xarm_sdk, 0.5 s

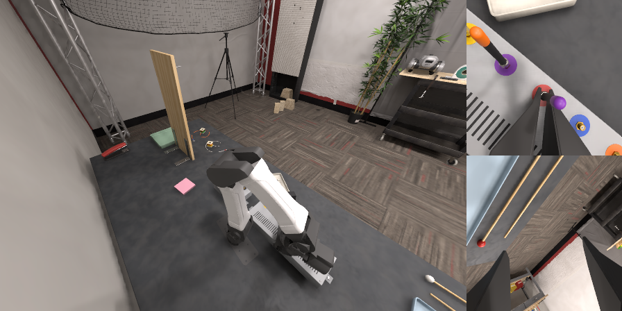R 363 -298 176, 74 4 -67, 37 81 46, 75. L 240 214 63, 44 34 -83, 60 -80 -1, 8. Camera -112 70 656, 44 63 -64, 82 -57 0
right.set_servo_cartesian([363.3, -298.2, 176.1, 145.5, 35.5, 133.5])
right.set_gripper_position(850)
left.set_servo_cartesian([239.5, 213.5, 63.1, -179.1, -33.7, 36.4])
left.set_gripper_position(90)

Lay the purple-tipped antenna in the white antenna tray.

right.set_servo_cartesian([363.3, -298.2, 176.1, 145.5, 35.5, 133.4])
left.set_servo_cartesian([241.2, 212.9, 69.8, -180.1, -33.3, 82.9])
left.set_gripper_position(0)
